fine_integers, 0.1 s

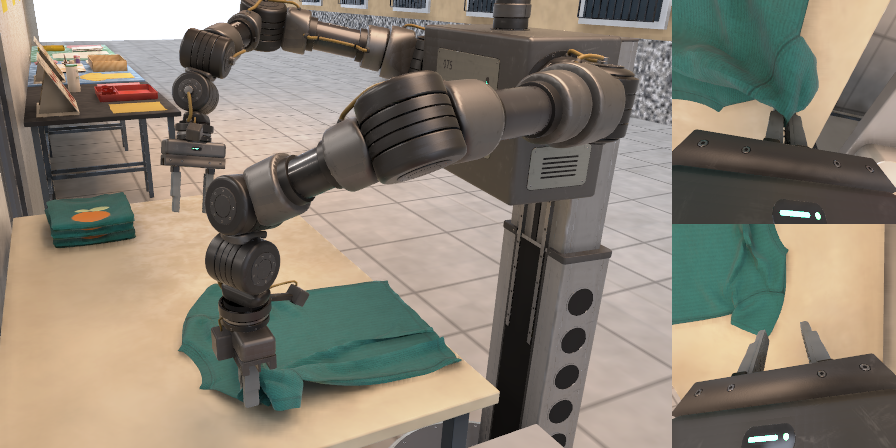R 621 -118 202, 14 28 -95, 98 11 18, 45. L 589 267 47, 0 0 -100, -11 99 0, 4. Base. Camera 701 972 583, -30 -88 -36, -95 31 1
62060,-11839,20211,-19953,-22776,-4664,4532,58930,26686,4706,1768,-31349,18,416,0,0,0

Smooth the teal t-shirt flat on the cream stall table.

62063,-11853,20206,-19952,-22779,-4664,4532,59317,28315,5820,1783,-31347,-36,101,-14,0,1
